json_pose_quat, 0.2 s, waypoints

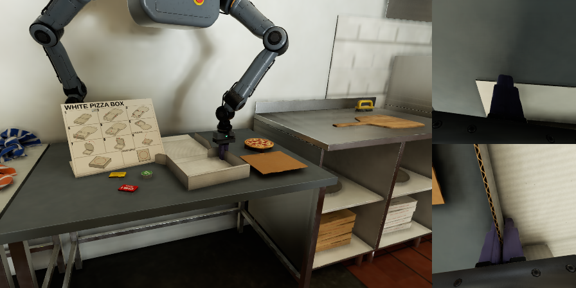R -90 -194 15, 0 2 -100, 14 99 2, 7. L 297 344 40, -40 8 -91, -19 -98 0, 0. Base. Camera -1005 526 461, 76 -57 -31, -59 -81 2
{"right": {"position": [-0.090, -0.194, 0.015], "rotation": [0.002, 0.072, 0.997, 0.010], "gripper": 0.007}, "left": {"position": [0.297, 0.344, 0.040], "rotation": [0.022, -0.973, 0.093, 0.209], "gripper": 0.000}, "base": [0.000, 0.000, 0.000]}

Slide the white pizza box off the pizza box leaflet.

{"right": {"rotation": [-0.001, 0.079, 0.997, 0.003], "gripper": 0.000}, "left": {"rotation": [0.018, -0.974, 0.091, 0.209]}}
